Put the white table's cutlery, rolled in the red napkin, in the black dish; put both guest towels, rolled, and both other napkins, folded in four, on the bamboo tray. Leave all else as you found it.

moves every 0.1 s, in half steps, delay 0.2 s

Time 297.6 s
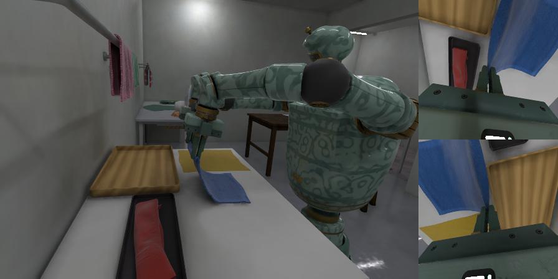C516 R483556447480598490405479479005e519522518 L491556411478598500595521522005e557498362

R487444495498500508500 L489444496498500508500
R488454498498500508500 L490452497498500508500
R491458500498500508500 L491460500499500506500
R494460499499500506500 L491462500499500506500e505480507
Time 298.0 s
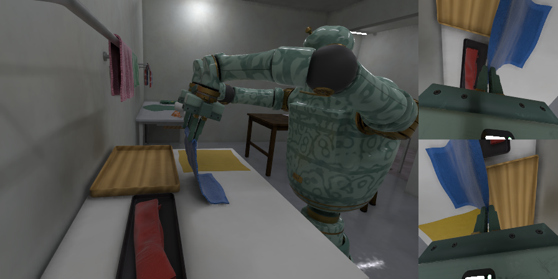C516 R480544446474596489406472479005e519515516 L488543410471596499593528522005e558492362

R492462498499500506500 L492462498499500506500e504478509
R492462498499500506500 L492460498499500506500
R492460498497500505500 L492462498499500506500
R492462498497500505500 L492460498499500506500
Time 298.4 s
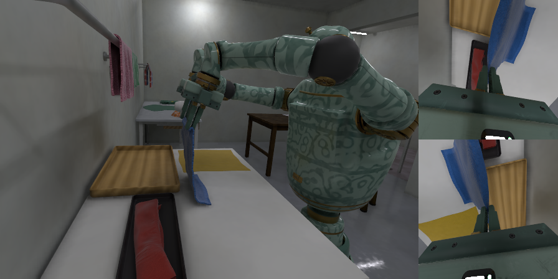C516 R478535446469594488408467479005e520511515 L486535410467594498592533521005e560488364

R494464499499500506500 L494462499499500506500
R494470499 L496470500
R496476500500500504500 L496478498499500502500
L498488499499500502500
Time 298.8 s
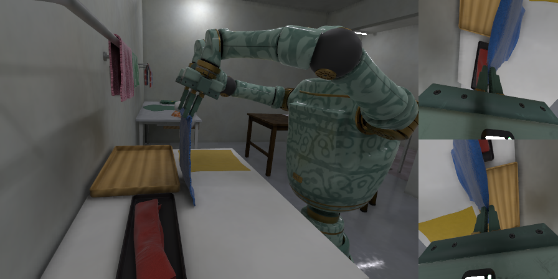C516 R476527446466593487409463479005e520507514 L484527409463593497591537521005e560485365

R500496500
hold
hold
hold
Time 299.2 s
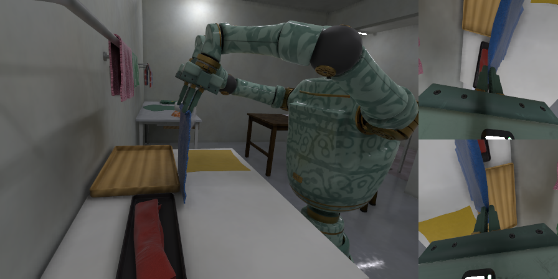C516 R476525446464592487410462479005e520506514 L484525409462593497590538521005e560485365

hold
hold
hold
hold
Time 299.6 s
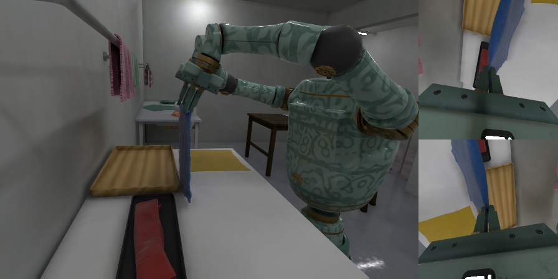C516 R476525446464592487410462479005e520506514 L484525409462593497590538521005e560485365

hold
hold
hold
hold
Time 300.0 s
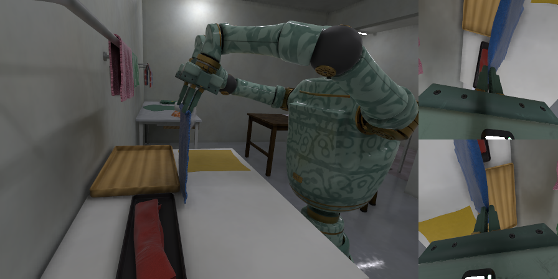C516 R476525446464592487410462479005e520506514 L484525409462593497590538521005e560485365

hold
hold
hold
hold
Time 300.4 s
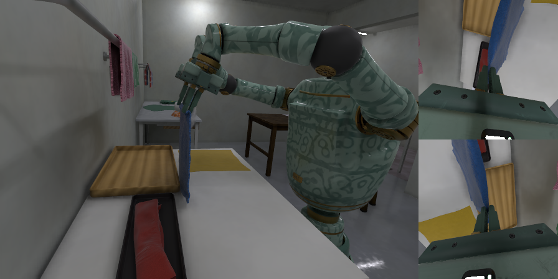C516 R476525446464592487410462479005e520506514 L484525409462593497590538521005e560485365

hold
hold
hold
R502508501501500498500 L502508501
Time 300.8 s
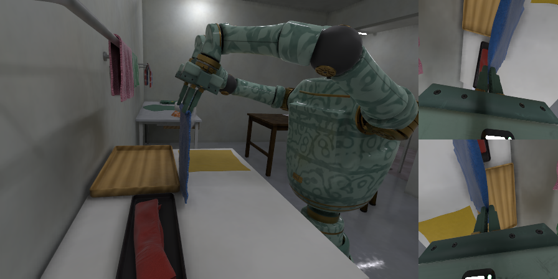C516 R476525446464592487410462479005e520506514 L484525409462593497590538521005e560485365

R504520502 L502520501501500498500
R504532500499500497500 L503532499
R504540500500500496500 L504538500500500496500
R511540504 L512540502500500496500
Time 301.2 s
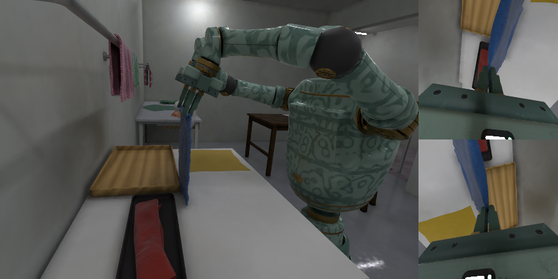C516 R476529446466593487409464479005e520508514 L484529409463593497591537521005e560487364

R520536504500500496500 L522536505500500496500
R533528507501500494500e499518515 L533528507502500496500
R545522509501500494500 L543522510503500495500
R551520512501500494500 L551520512501500494500e513490484
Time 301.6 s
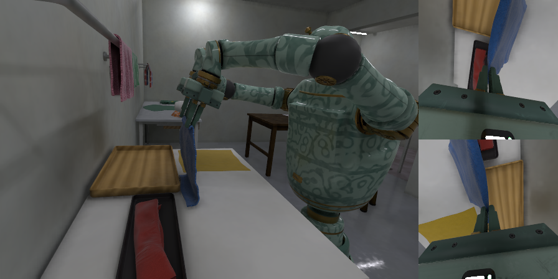C516 R480538447469594487408467479005e520513517 L488537410466594498592534521005e560489362

R552520513501500494500 L552520513501500494500
R553524511502500492500 L555524512502500492500
R552526510503500490500 L552526510503500490500
R550528509503500490500 L549528511501500489500
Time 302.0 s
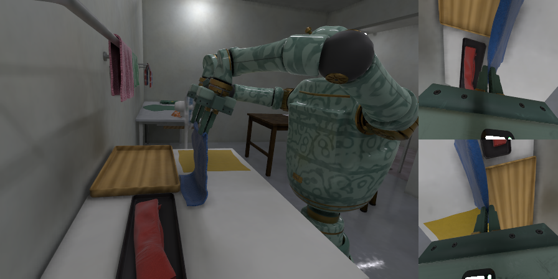C516 R491543449473596488407471479005e520514523 L499542413470596499593529522005e563488358

R549530511502500492500 L551530512500500491500
R549532511503500490500 L548532512500500491500
R547534510503500490500 L546534511500500491500
R545536509503500490500 L545536509501500489500
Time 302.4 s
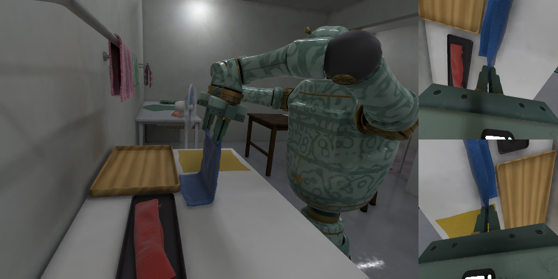C516 R502549452479597490405477478005e521515527 L510549415477597500595523522005e564489356

R544538511503500490500e501520510 L545536509501500489500
R544536511503500490500e502522505 L544536511501500489500
R544536511504500489500 L544538511501500489500
R543538510504500489500 L543538510502500488500
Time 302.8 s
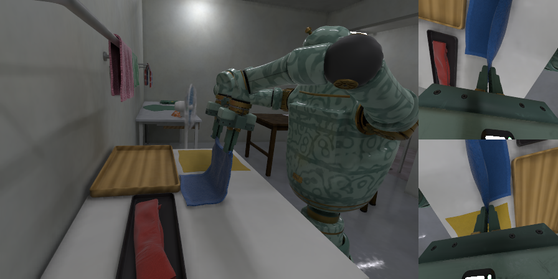C516 R511558454486599493404485478005e521519529 L519557417484599500596516522005e563491355

R542540507503500486500 L543540510503500486500
R542540507504500484500 L543540510503500486500
R541542509504500484500 L543540510504500484500
R543542510503500486500 L541540509504500484500
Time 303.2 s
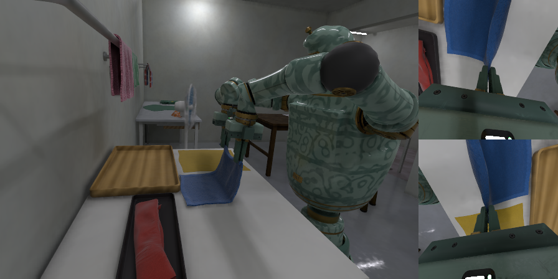C516 R520567456496600496403495478005e521523530 L529567419494600502597506522005e562495354

R543540510502500483500 L541542509502500483500
R541542509503500481500 L543542510503500481500
R541544509504500480500 L541542509504500480500
R541542509507498479500e504536497 L539542508504500477500
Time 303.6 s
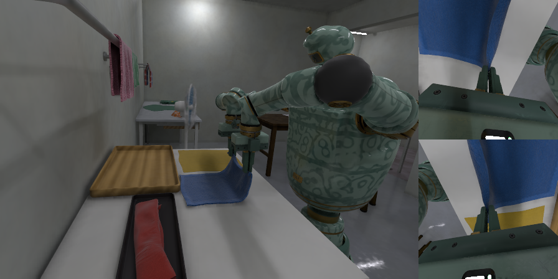C516 R529576458508600498403508478005e522529531 L537576421507600505597492522005e560501354

R538542509508498477500 L539542508504500477500
R530534507507500479500 L532534508503500479500
R522524505504500484500 L522524505501500485500
R512512502 L512512502
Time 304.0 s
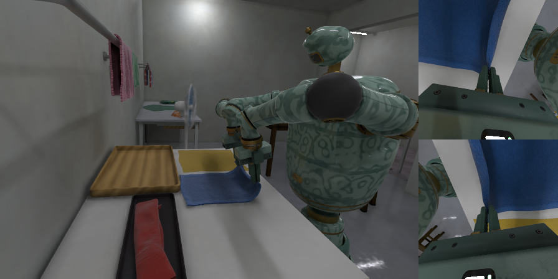C516 R537585460524597504405524478005e523536530 L545585423523597507594476522005e558508355

L506504501501500498500
hold
L500498500
hold
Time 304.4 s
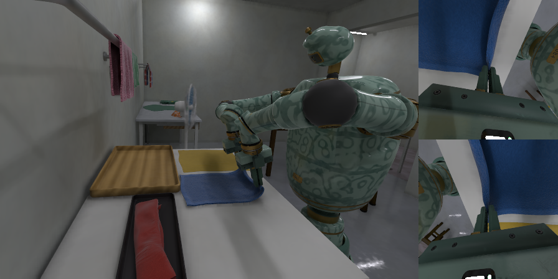C516 R538587460527596504406528478005e523537530 L547586423526596508594473522005e557510355

hold
hold
L500498500
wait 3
R500502500501500494500 L498502499500500496500
R498504499504500489500 L496504498501500489500
R496508500504500484500 L496508498505500482500
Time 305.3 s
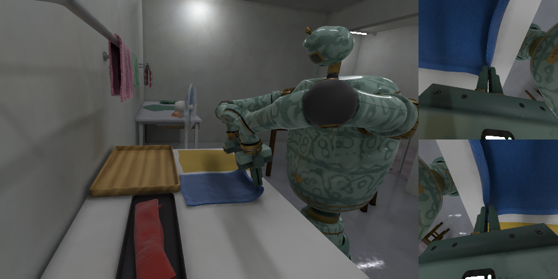C516 R538586460528596504406528478005e523537530 L546586423527596508594472522005e557510356

R494512499504500480500 L494510499505500478500
R492512498504502477500 L492512498505500478500
R492512498505502478500 L492510498505500478500
R491514500505500478500 L492512498505500478497
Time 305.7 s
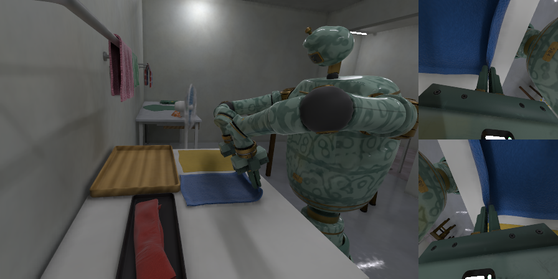C516 R537589459540591508411541480005e523539527 L545588423540591511589459521005e556515357

R489514499505500478500 L489512499505500478500
R488514498505500478500 L488514498505500478500
R486512497505500478500 L486514497505500478500
R489510496503500481500 L488510498503500481500e492532523
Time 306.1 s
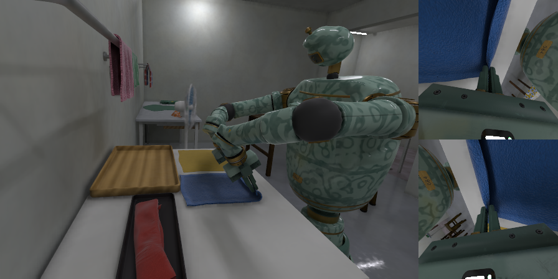C516 R535592459556582511420557482005e523540522 L542591423555582515580443518004e554521361

R492506498502500488500 L492506498502500488507e496528516
R497502501 L498504499501500494500
L502502501501500498507
R502500501500500500500 L502500501
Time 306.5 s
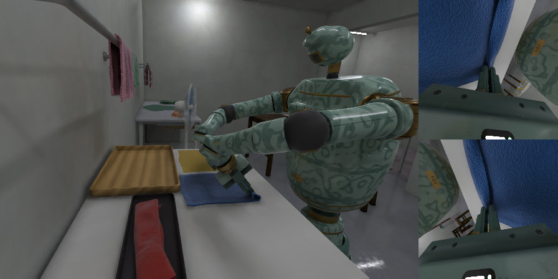C516 R532594458565575513427567483005e523541518 L540593422564575517573434517004e552526365

hold
hold
hold
R501500498500500500510 L500498500500500500510
